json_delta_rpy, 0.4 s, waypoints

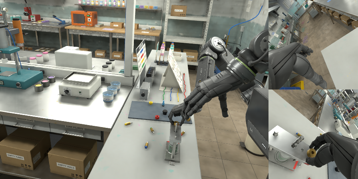R 449 -133 143, -2 0 -100, 95 -31 -1, 25, tips 12 21 105, 20 58 105, 5 58 105, -8 35 47, -18 35 43. L 485 301 455, 0 0 -100, -100 0 0, 81, tips 13 10 103, 18 -89 104, 3 -90 105, -11 -90 102, -24 -88 86. Base. Camera 665 771 719, 0 -91 -41, -100 -3 5

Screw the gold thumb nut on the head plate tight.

{"right": {"position": {"x": 0.2, "y": -3.5, "z": -0.3}, "rotation": {"roll": 0.3, "pitch": -0.4, "yaw": 56.9}, "grip": 0.34, "thumb": {"thumb_x": 0.1, "thumb_y": -1.0, "thumb_z": 0.0}, "index": {"index_x": 0.0, "index_y": 0.4, "index_z": 0.0}, "middle": {"middle_x": 0.0, "middle_y": 1.1, "middle_z": -0.1}, "ring": {"ring_x": 0.0, "ring_y": -1.0, "ring_z": 3.0}, "little": {"little_x": 0.0, "little_y": -1.0, "little_z": 2.5}}, "left": {"position": {"x": 0.8, "y": -2.3, "z": 0.2}, "rotation": {"roll": 0.1, "pitch": 0.0, "yaw": 0.0}}, "base": {"forward": 0.0, "left": -0.1, "turn_left": 0.0}}
